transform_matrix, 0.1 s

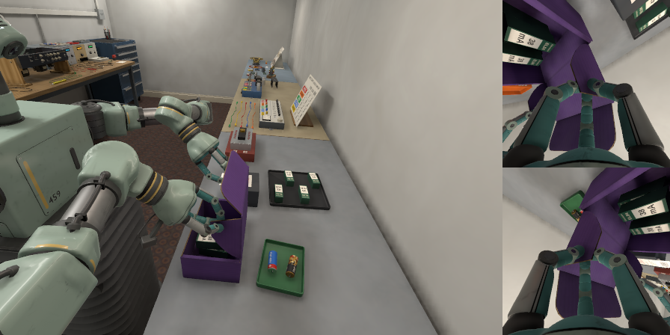R 497 -78 185, 70 22 -68, -30 95 0, 1, tips 0 -12 146, 3 6 146, -7 1 146. L 501 105 185, 70 -23 -68, 31 95 0, 1, tips 0 10 146, 4 -7 146, -6 -2 147. Base. Camera 564 -460 576, 0 85 -53, 100 5 7
right matrix: -0.648 -0.298 0.700 0.497 -0.203 0.954 0.219 -0.078 -0.734 0.000 -0.679 0.185; gripper: 0.001; thumb: 0.000 -0.012 0.146; index: 0.003 0.006 0.146; middle: -0.007 0.001 0.146
left matrix: -0.645 0.308 0.699 0.501 0.208 0.951 -0.228 0.105 -0.735 -0.002 -0.678 0.185; gripper: 0.001; thumb: 0.000 0.010 0.146; index: 0.004 -0.007 0.146; middle: -0.006 -0.002 0.147
base: 0.000 0.000 0.000

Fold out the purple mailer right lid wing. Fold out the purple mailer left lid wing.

right matrix: -0.610 -0.460 0.645 0.491 -0.313 0.888 0.336 -0.088 -0.727 0.003 -0.686 0.185; gripper: 0.000; thumb: 0.000 -0.013 0.146; index: 0.004 0.006 0.146; middle: -0.007 0.002 0.146
left matrix: -0.621 0.406 0.671 0.498 0.274 0.914 -0.300 0.108 -0.735 -0.002 -0.678 0.185; gripper: 0.000; thumb: 0.000 0.011 0.146; index: 0.005 -0.007 0.146; middle: -0.007 -0.002 0.147
